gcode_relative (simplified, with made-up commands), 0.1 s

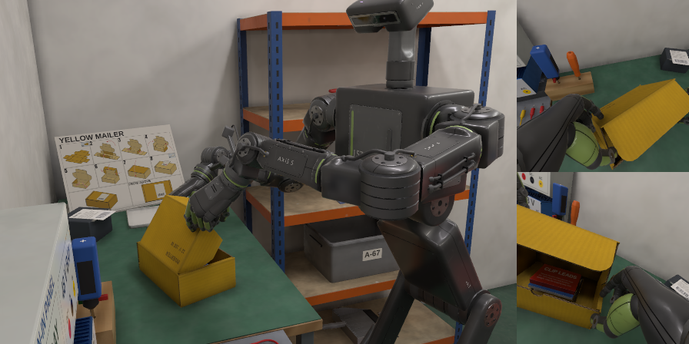R 447 -343 87, 19 33 -92, 98 -3 19, 18, tips 15 24 124, 15 70 125, 6 44 75, -10 40 66, -21 39 59. L 474 -125 177, -23 -47 -85, -97 16 18, 33, tips 15 -15 124, 15 -84 125, 7 -44 73, -10 -40 64, -21 -39 59. Base. Camera 877 761 556, -50 -82 -27, -85 52 -3

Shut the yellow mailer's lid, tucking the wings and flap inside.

T1 G91 G1 X-0.4 Y0.3 Z0.3 A0.0 B0.0 C0.0 S18.2
T2 G91 G1 X0.1 Y-2.6 Z0.3 A0.3 B-0.7 C3.3 S16.9
T2 M100 (thumb) 0.7 -2.5 0.1
T2 M100 (index) 0.2 2.8 0.0
T2 M100 (middle) 0.0 -0.1 -1.0
T2 M100 (ring) 0.0 0.0 -1.4
